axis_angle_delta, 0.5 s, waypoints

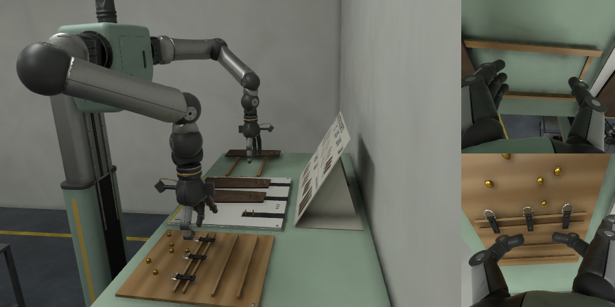R 430 -386 71, 0 0 -100, 1 100 0, 43, tips 0 -31 129, 23 101 131, 0 29 131, -23 102 129. L 459 331 55, -1 -1 -100, -2 -100 1, 106, tips 0 63 145, 23 -61 146, 0 -61 146, -23 -61 146. Base. Camera 718 -1165 505, -22 94 -28, 98 21 -6

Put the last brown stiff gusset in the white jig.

right position: 0.0 0.1 0.0; gripper: 4.2; thumb: 0.0 0.0 0.0; index: 0.0 0.2 -0.2; middle: 0.0 0.0 0.0; ring: 0.0 0.0 0.0
left position: 0.3 17.6 -0.5; rotation: 0.31 -0.73 0.61 0.8; gripper: 10.6; thumb: 0.0 0.0 0.0; index: 0.0 -0.1 0.1; middle: 0.0 -0.1 0.1; ring: 0.0 -0.1 0.0
base: 0.0 0.0 0.0
